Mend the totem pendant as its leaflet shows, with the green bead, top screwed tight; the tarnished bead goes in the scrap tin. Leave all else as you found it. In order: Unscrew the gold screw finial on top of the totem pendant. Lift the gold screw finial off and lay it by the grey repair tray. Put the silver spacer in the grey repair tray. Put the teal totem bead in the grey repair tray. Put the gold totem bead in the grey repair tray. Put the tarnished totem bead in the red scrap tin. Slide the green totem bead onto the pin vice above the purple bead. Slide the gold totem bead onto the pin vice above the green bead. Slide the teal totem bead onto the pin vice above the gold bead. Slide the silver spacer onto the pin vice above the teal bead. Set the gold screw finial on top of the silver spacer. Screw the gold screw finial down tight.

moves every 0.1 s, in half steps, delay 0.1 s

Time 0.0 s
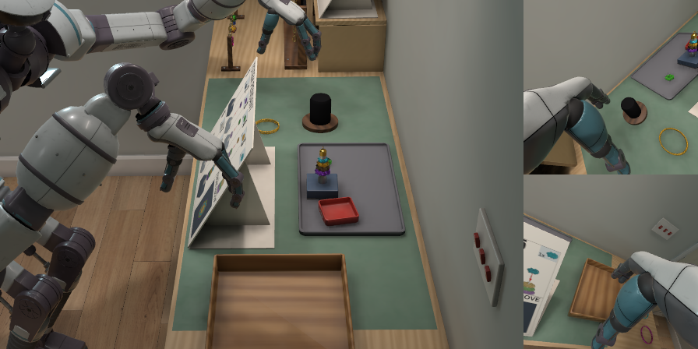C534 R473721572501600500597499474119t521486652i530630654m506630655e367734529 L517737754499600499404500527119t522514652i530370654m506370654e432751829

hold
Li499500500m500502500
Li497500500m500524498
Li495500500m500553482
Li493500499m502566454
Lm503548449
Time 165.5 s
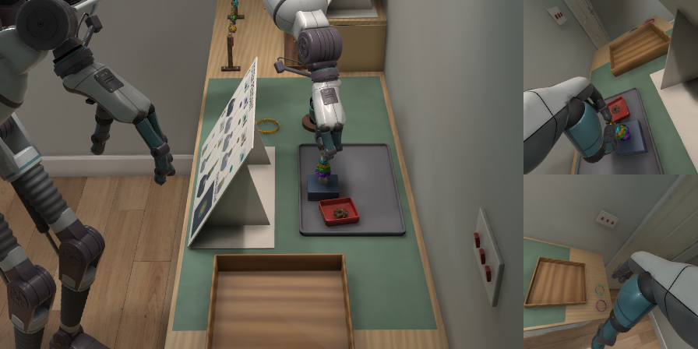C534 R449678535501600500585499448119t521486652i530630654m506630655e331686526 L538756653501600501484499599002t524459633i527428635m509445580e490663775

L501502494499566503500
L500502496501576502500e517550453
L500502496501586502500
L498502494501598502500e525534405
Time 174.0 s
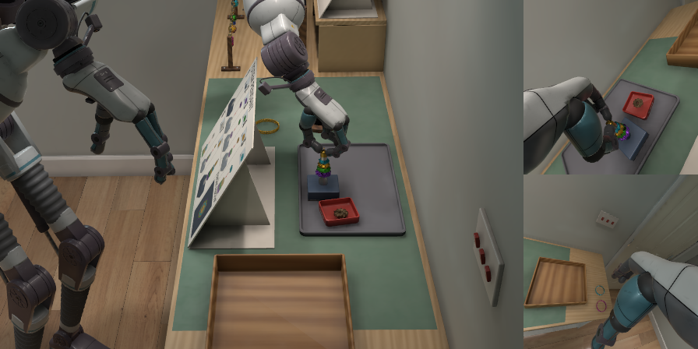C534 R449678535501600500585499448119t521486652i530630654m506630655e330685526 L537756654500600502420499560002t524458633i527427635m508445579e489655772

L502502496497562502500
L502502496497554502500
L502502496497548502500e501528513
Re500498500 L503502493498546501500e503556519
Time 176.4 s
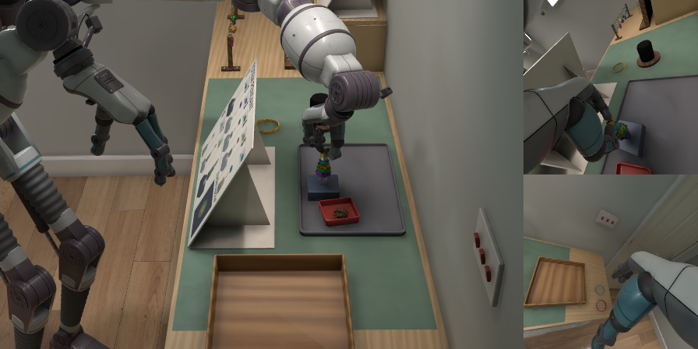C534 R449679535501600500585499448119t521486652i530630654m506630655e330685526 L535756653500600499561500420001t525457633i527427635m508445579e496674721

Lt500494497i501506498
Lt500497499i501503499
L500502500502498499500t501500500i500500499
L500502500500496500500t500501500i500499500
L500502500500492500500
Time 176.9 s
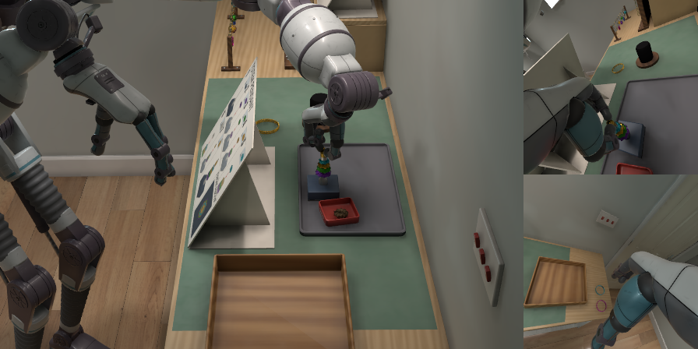C534 R449678535501600500585499448119t521486652i530630654m506630655e330685526 L535756653500600500561500421002t525458634i527427635m508445579e496674721

L500500500500474500500t500502500i500498500
L501500497500450500500t500502500i500497500
L503502498500418500500t500504500i499497500e502518518
L503502498500394500500t499502500i499497500m500501504
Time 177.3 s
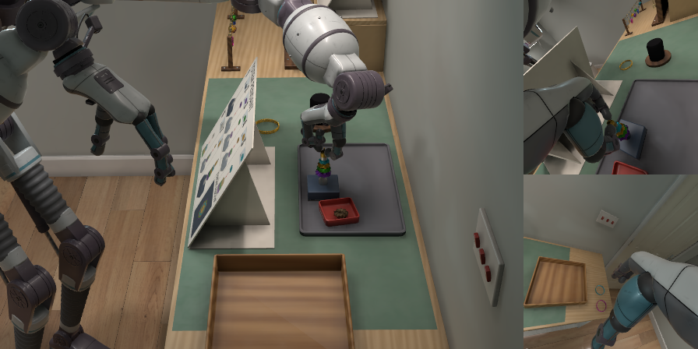C534 R449679535501600500585499448119t521486652i530630654m506630655e330685526 L535756652500600500579500439005t525460634i527425635m508445579e496677722

L504500500498382501500m500501508e506516568
L504500500497380499500i500499500m500502509
L506498501497380499500m500500508e501504616
L504500502496380500500m500500506
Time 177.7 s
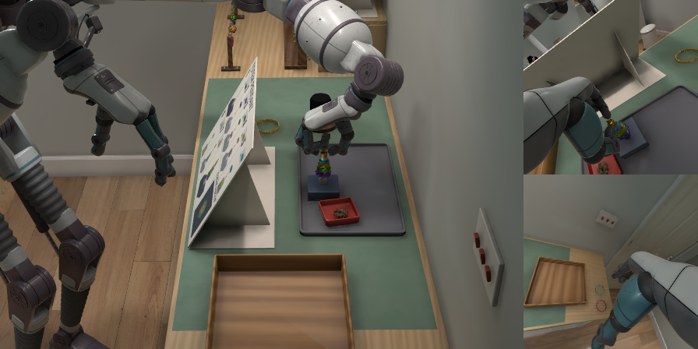C534 R449678535501600500585499448119t521486652i530630654m506630655e330685526 L536756652501600502599499516007t524462634i526422635m508447588e497679738

L504496502496378500500m500499504e489490641
L502498503496380500500
L502496503494388499500e476474625
L500498504493398497500
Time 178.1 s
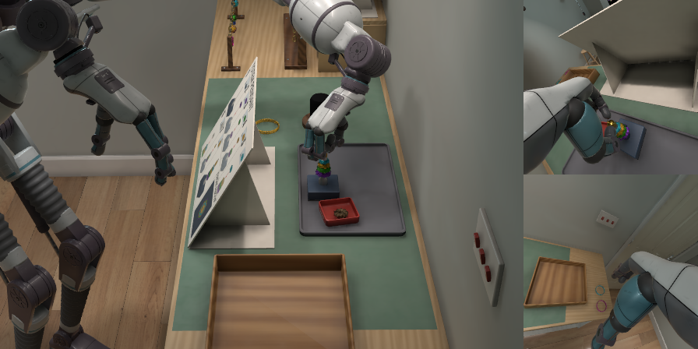C534 R449678535501600500585499448119t521486652i530630654m506630655e330685526 L537756652500600503561497579007t524462634i526422635m508446592e495677758

L499496503493412497500e477458582
L498500504494422499500
L498498501494432499500e485446536
L498500501496440498500
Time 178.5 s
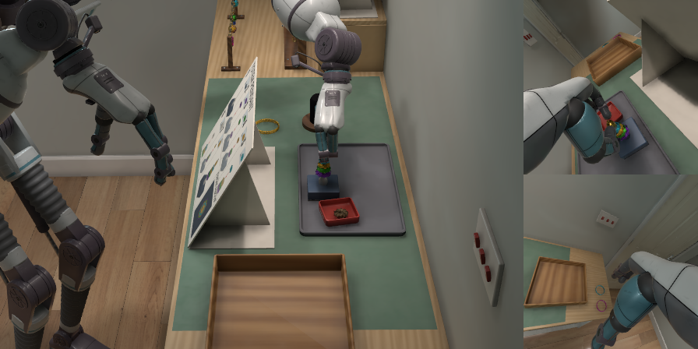C534 R449679535501600500585499448119t521486652i530630654m506630655e330685526 L538756653499600502501498600007t524462634i526422635m508446593e491669774

L498500501499446498500
L499500503499450498500e493464507
Re500504500 L498498501499452498500e495494510
L498502504499450498500e497518514
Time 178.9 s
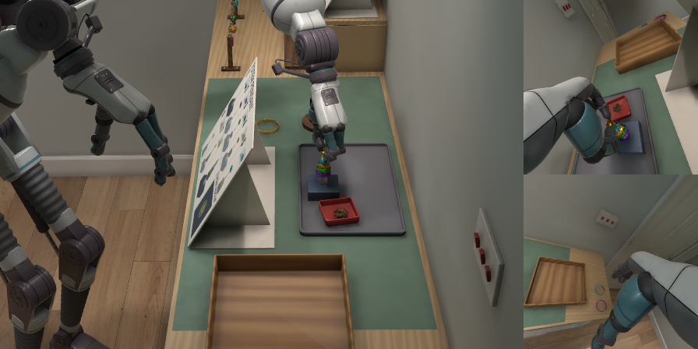C534 R449678535501600500585499448119t521486652i530630654m506630655e330685526 L538756653499600500461499592007t524462634i526422635m508446593e489659776

L499500503501444497500
L499502503502448499500
L502496499501456497500
L500498500501472497500
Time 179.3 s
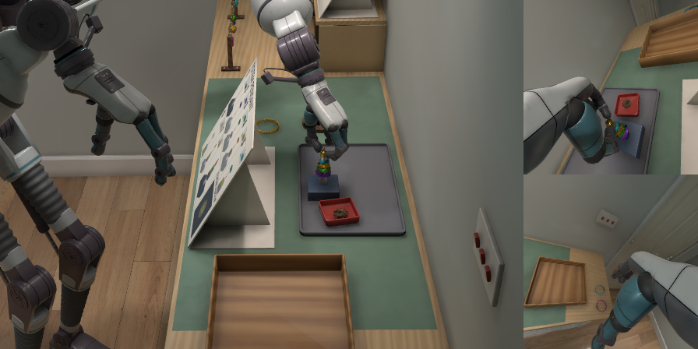C534 R449678535501600500585499448119t521486652i530630654m506630655e331686526 L537756654499600500431499572007t524462634i526422635m508446593e489662778

hold
hold
hold
Lt500499500
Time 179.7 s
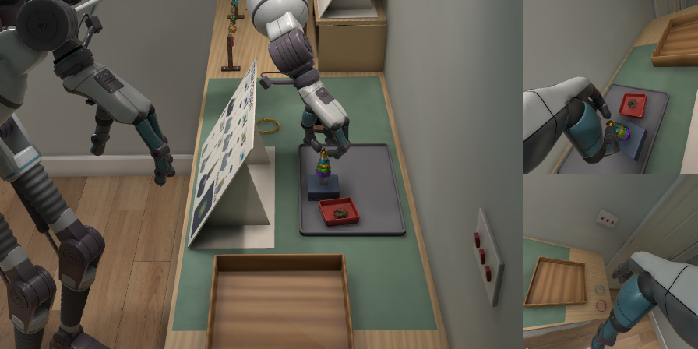C534 R449678535501600500585499448119t521486652i530630654m506630655e331685526 L537756654500600500422500563007t524462634i526422635m508446593e489663777

L501502497500502500500t500496500i500504501
L501502497500504500500t500495500
L500500500500504500500i501505500
L501500502500504500500t500501500i501506500
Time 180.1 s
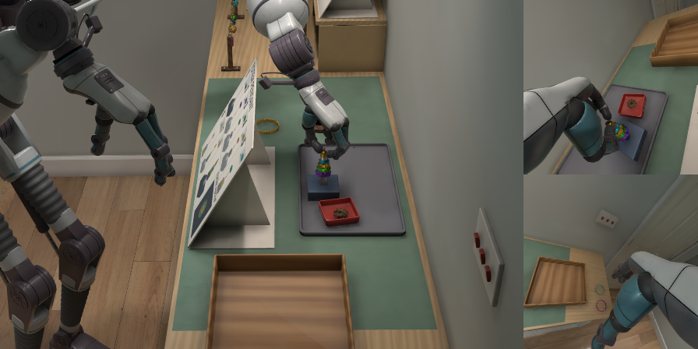C534 R449678535501600500585499448119t521486652i530630654m506630655e331685526 L537756654500600500423500564003t524459634i527426636m508446593e489663777

L502500499500504500500i501506499
L502502499500504500500t500498499i500502499
L500502500500506500500t500495498i500502498m500500498
L500502500500516500500t500493498i500503498m500500497
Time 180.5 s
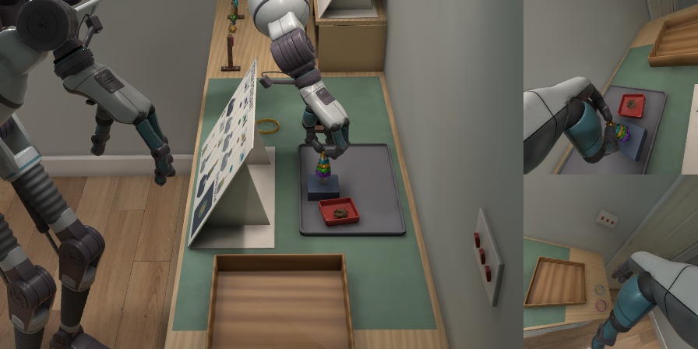C534 R449679535501600500585499448119t521486652i530630654m506630655e331686526 L538756654500600500426500567002t524459634i527429636m508446592e489663777

L500500500501528502500m500500496
L500502500501542502500t501495498i501504498m500500497e498492504
L502502499500552500500t501495498i501505498m500500497
L501502497500554500500t501494497i501506497m500500497
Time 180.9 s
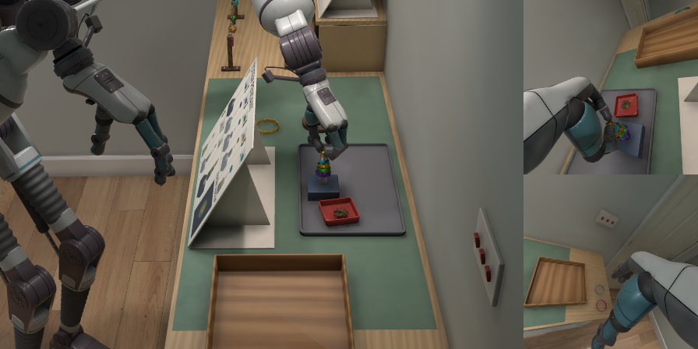C534 R449678535501600500585499448119t521486652i530630654m506630655e330685526 L537756654500600501442499582001t524458634i527428636m509445588e489662778

L501502497498554501500
L501502497498556501500
L501500497498556501500t500492497i501507497m500500498
L501500497501560502500
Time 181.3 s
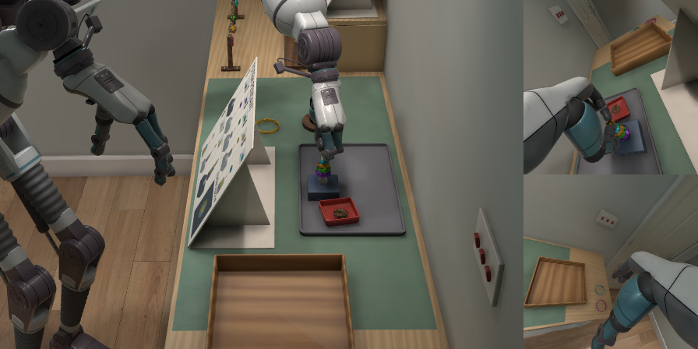C534 R449678535501600500585499448119t521486652i530630654m506630655e330685526 L538756653501600500483500598001t525458634i527428636m509445585e489668777

L501502497501566502500t501491496i502508496m500500497
L500502496501576502500
L500502496501586502500t501490495i502509495m500500498e519540433
L498502497501596502500
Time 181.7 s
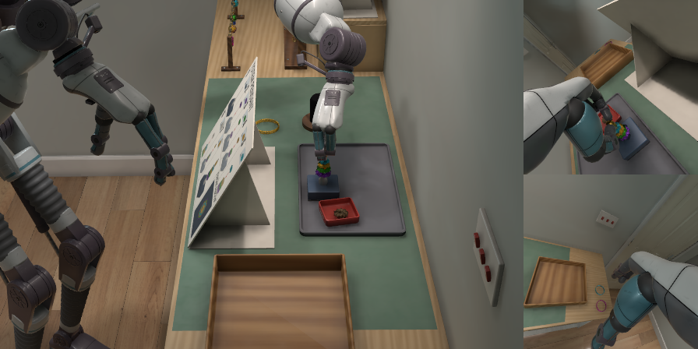C534 R449678535501600500585499448119t521486652i530630654m506630655e330685526 L537756653501600500534500594001t525458634i528428636m509445582e492678769

L498502497501606502500t500489495i501510495m500499498e522522390
L496502498503612501500
L495502496503614501500t500488494i502512494m500499498e516506363
L496502498506614501500
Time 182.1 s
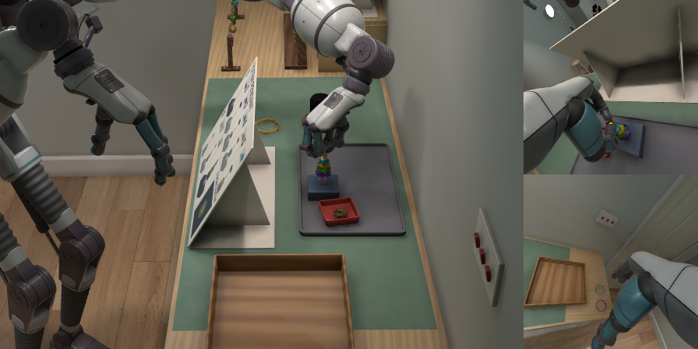C534 R449678535501600500585499448119t521486652i530630654m506630655e331685526 L536756652500600498590500544002t525458634i527428636m509444580e496682747

L494502499504614500500e503494376
L496502500506614498500
L496502500506616498500e495484411
L497502502506604498500
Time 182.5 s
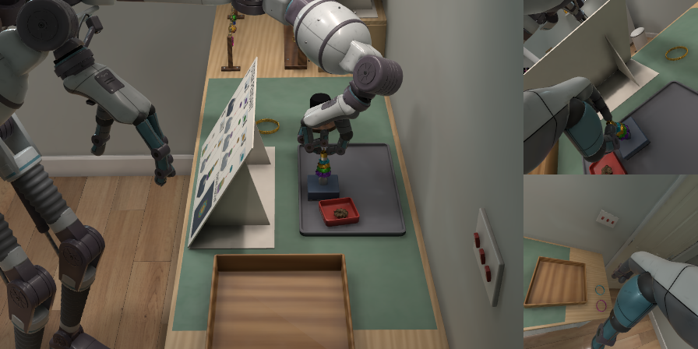C534 R449679535501600500585499448119t521486652i530630654m506630655e331685526 L536756652500600498597500475002t526458634i527428636m509444580e497681731

L497502502504582500500e497480462
L498502501504552500500
L498502501503524498500
hold
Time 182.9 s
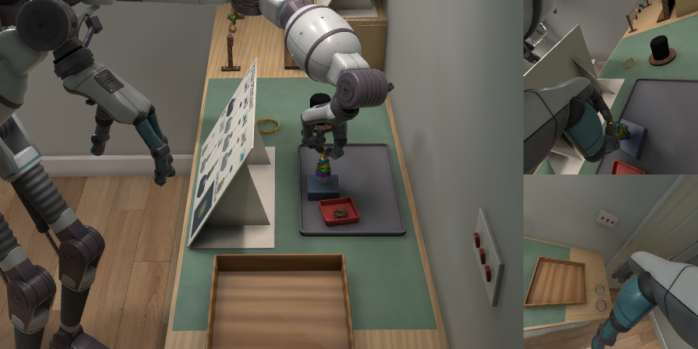C534 R449679535501600500585499448119t521486652i530630654m506630655e330685526 L535756653499600499573500431002t526458634i527428636m509444580e496677722

hold
L500500500500500500500
hold
hold
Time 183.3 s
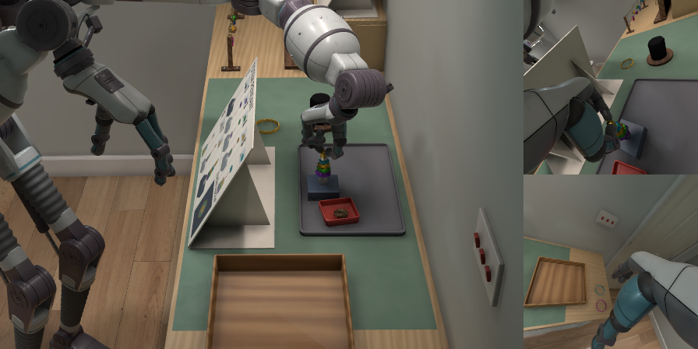C534 R449679535501600500585499448119t521486652i530630654m506630655e330685526 L535756653499600499572500431002t526458634i527428636m509444580e496677722

hold
Lt498490495i502510494m500500499
Lt499496498i501504498
Lt500501500i500499500m500500501
Lm500500501
Lt500501500i500499500
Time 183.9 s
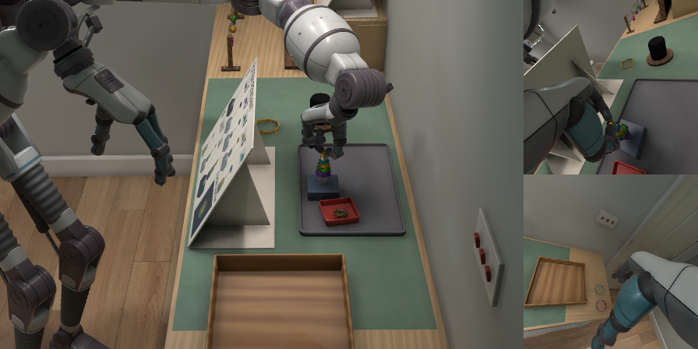C534 R449678535501600500585499448119t521486652i530630654m506630655e330685526 L535756653499600499572500431003t526459634i527428636m509444580e496677722

Lt500502500i500499500
Lt500503500i500497500
Lt500505500i499493500m500501502
Lt499503500m500501506
Lt498501500i499497500m500500507
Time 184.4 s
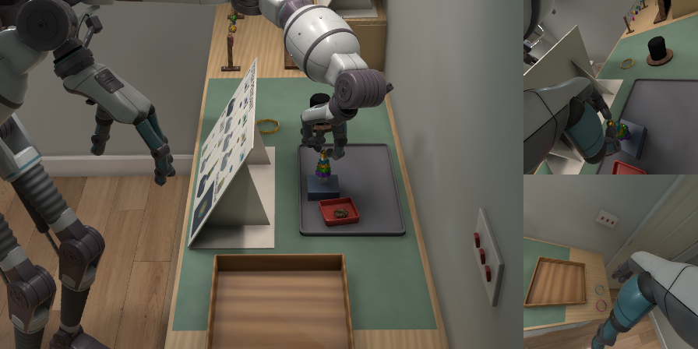C534 R449678535501600500585499448119t521486652i530630654m506630655e330685526 L535756653499600499572500431010t526463634i526421636m509445582e496677722

Lm500500508
Lt499499500m500500507
Lm500501505
hold
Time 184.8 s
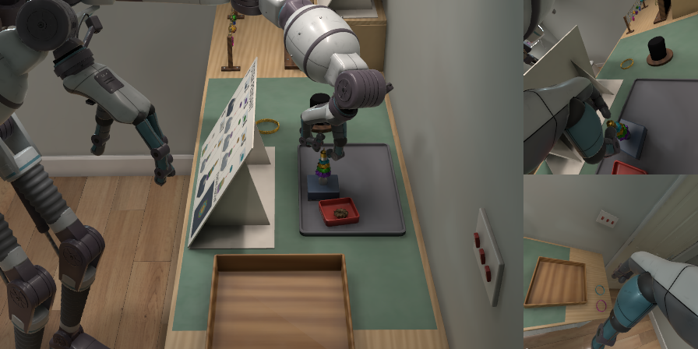C534 R449678535501600500585499448119t521486652i530630654m506630655e330685526 L535756653499600499572500431010t524463634i526421636m509445591e496677722

Lm500500501
L500498500t500501499i500499499
L500484500502500499500t500504499i500496499
L500464500503500498500t500508500i499492500
L498446504503482498500t500510500i499490500
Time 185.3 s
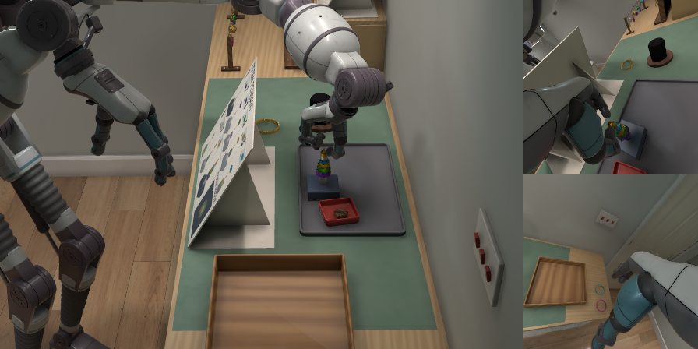C534 R449679535501600500585499448119t521486652i530630654m506630655e330685526 L535752653500600500572500431015t524466633i526417635m509446593e496676722

L498440511502458499500t499511502i498489502e501476528
L497444525500426500500t498511508i498490507e503482560
L499450539498400501500t497508509i498492509e505488592
L496462553498384501500t497504506e501496630
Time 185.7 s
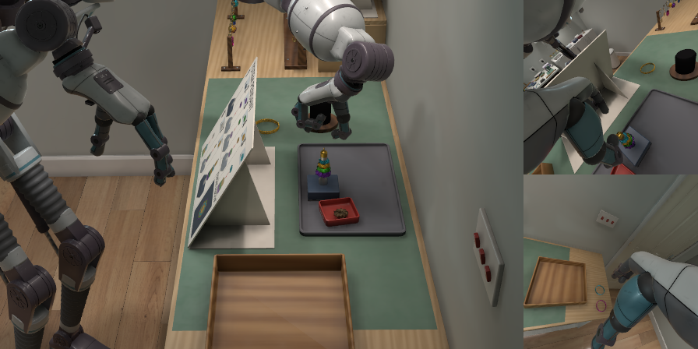C534 R449679535501600500585499448119t521486652i530630654m506630655e330686526 L534741657501600501596499471035t522480640i523403642m509446593e497672733

L498464559496380500500t498502503e492492657
L495470563496382500500e480494672
L495474565496382500500t501501501e466494679
L493482566497380502500e451498682
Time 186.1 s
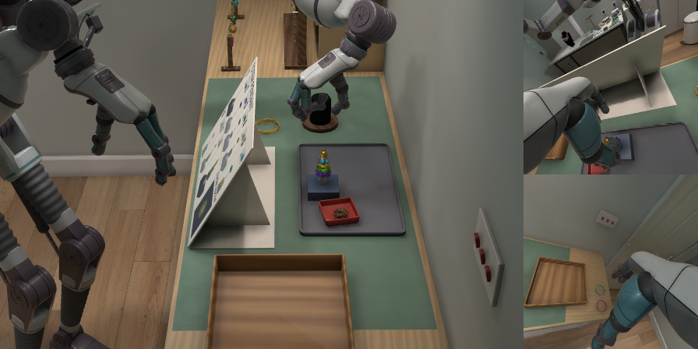C534 R449679535501600500585499448119t521486652i530630654m506630655e330685526 L534736667502600502591497542037t521481643i523402645m509446593e495670757

L495484563494380502500e438494676
L495492555493388500500e434496655
L497492543494398499500e435492628
L496494534494410499500e443492599
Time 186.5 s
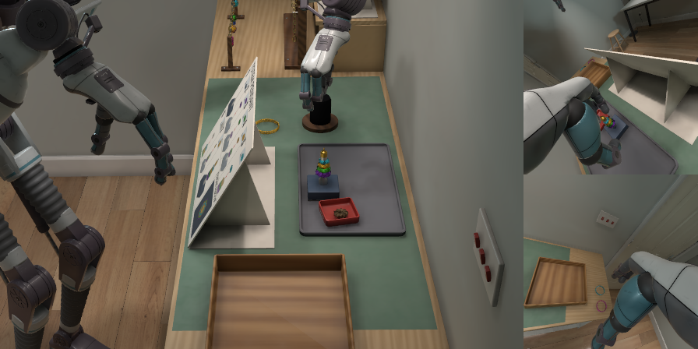C534 R449678535501600500585499448119t521486652i530630654m506630655e330685526 L533733679501600502532498595038t522482643i523402645m509446593e484668790

L497494525494424499500
L497498521494444499500
L499502513497470499500
L500500504
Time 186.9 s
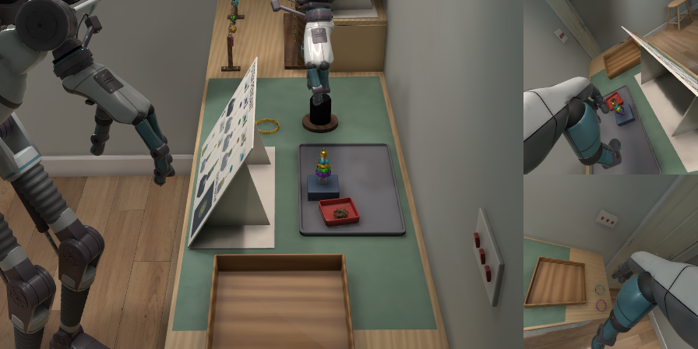C534 R449679535501600500585499448119t521486652i530630654m506630655e330685526 L532732684500600500484500599038t522482643i523402645m509446593e473667807

hold
hold
hold
hold
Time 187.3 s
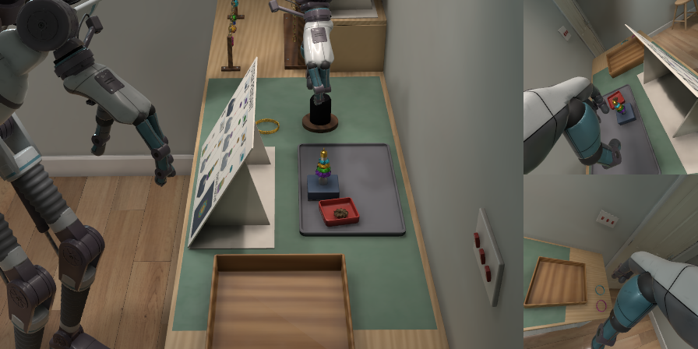C534 R449679535501600500585499448119t521486652i530630654m506630655e330685526 L532732684500600500483500599038t522482643i523402645m509446593e473667807

hold
hold
hold
hold
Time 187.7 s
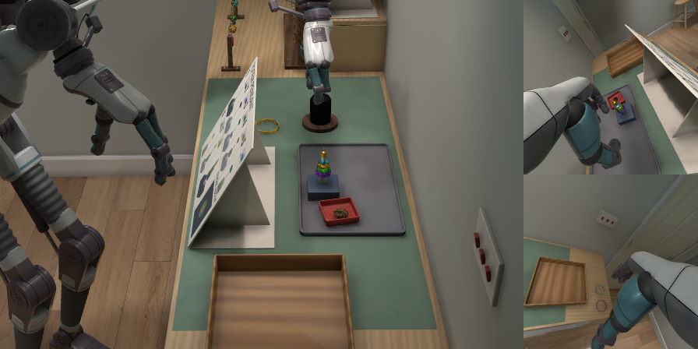C534 R449679535501600500585499448119t521486652i530630654m506630655e330685526 L532732684500600500483500599038t522482643i523402645m509446593e473667807

hold
hold
hold
hold
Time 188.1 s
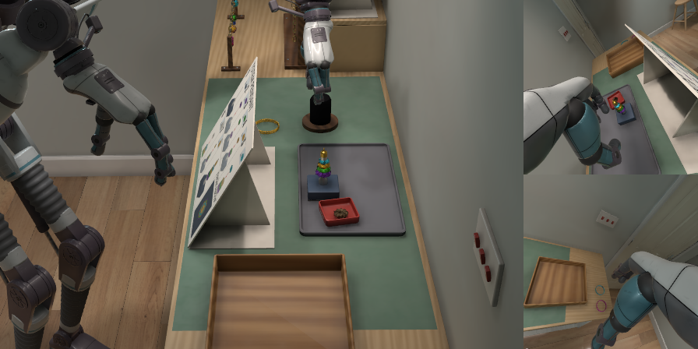C534 R449679535501600500585499448119t521486652i530630654m506630655e330685526 L532732684500600500483500599038t522482643i523402645m509446593e473667807

done
